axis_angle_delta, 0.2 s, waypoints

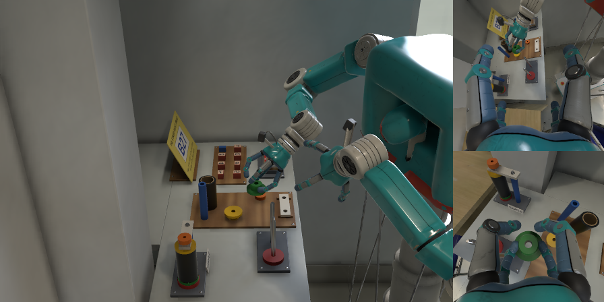R 422 -236 187, 78 6 -62, -39 -73 -56, 43, tips 0 -25 121, 21 0 120, 0 31 123, -31 0 123. L 359 53 377, -5 -78 -63, -95 -16 27, 126, tips 0 73 123, 73 0 123, 0 -73 123, -73 0 123. Base. Camera 903 1017 1091, -26 -82 -51, -94 33 -4

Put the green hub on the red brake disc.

right position: 0.0 4.9 1.2; rotation: 0.17 -0.24 0.96 0.5; gripper: 2.8; thumb: 0.0 0.0 0.0; index: 0.0 0.0 0.0; middle: 0.0 -1.0 -0.3; ring: 1.0 0.0 -0.3
left position: 0.0 0.0 0.0
base: 0.0 0.0 0.0
